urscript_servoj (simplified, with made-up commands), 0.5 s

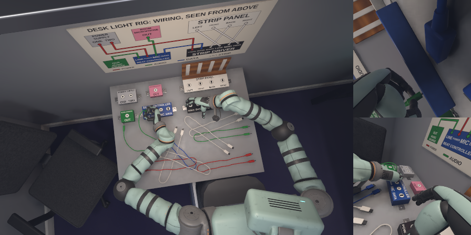R joints 83 17 -43 75 93 -80 48, 551 135 121, -30 30 -91, 71 71 0, 81, tips 13 -10 103, 18 89 104, 3 90 105. L joints 50 71 -56 112 14 -84 48, 602 383 48, 47 82 -33, -87 49 -4, 0, tips 12 -31 90, 15 -47 93, 5 -38 53. Torso joints 163. Base. Camera 355 237 1150, 17 -1 -99, -14 -99 -2
right: servoj([1.4423, 0.3019, -0.7464, 1.3114, 1.6251, -1.4045, 0.8403])
right: rq_move(0)
right: set_thumb([0.013, -0.010, 0.103])
right: set_index([0.018, 0.089, 0.104])
right: set_middle([0.003, 0.090, 0.105])
left: servoj([0.8663, 1.2375, -0.9723, 1.9568, 0.2460, -1.4733, 0.8350])
left: rq_move(255)
left: set_thumb([0.012, -0.031, 0.090])
left: set_index([0.015, -0.047, 0.093])
left: set_middle([0.005, -0.038, 0.053])
set_torso([0.163])
set_base([0.000, 0.000, 0.0000])

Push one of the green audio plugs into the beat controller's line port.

right: servoj([1.4459, 0.2998, -0.7462, 1.3063, 1.6261, -1.4053, 0.8394])
left: servoj([0.8578, 1.2285, -0.9823, 1.9419, 0.2300, -1.4602, 0.8384])
left: rq_move(254)
left: set_thumb([0.019, -0.056, 0.069])
left: set_index([0.022, -0.020, 0.068])
set_base([0.000, 0.000, -0.0002])
